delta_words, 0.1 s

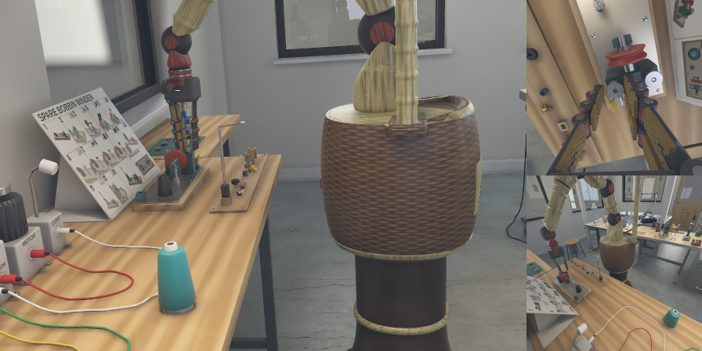R -236 361 1645, 1 100 1, -94 0 35, 29. Base. Camera 471, -2 28 96, 100 7 0

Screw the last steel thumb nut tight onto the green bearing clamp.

R down 1 ccw 25 B500500500
